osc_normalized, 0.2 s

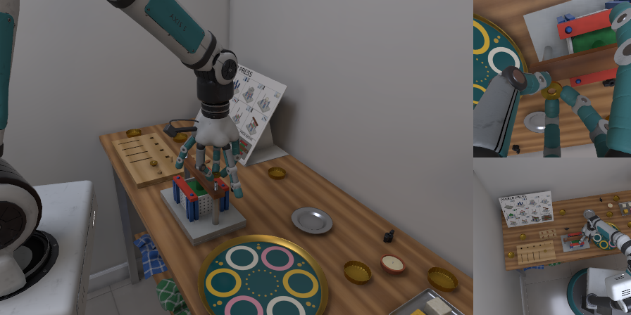R 427 234 992, 0 1 -100, 81 59 0, 18, tips 0 -16 146, 89 -29 145, 10 14 147, -11 15 146, -95 -31 143. Base. Camera 282 -432 1416, 25 84 -49, 96 -27 3

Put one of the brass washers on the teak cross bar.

[0.048, -0.054, -0.014, 0.000, 0.000, 0.000, 0.95, 0.000, -0.008, 0.005, 0.000, 0.000, 0.000, 0.000, 0.000, 0.000, 0.000, 0.000, 0.000, 0.000, 0.000, 0.000, 0.000, 0.000, 0.000]
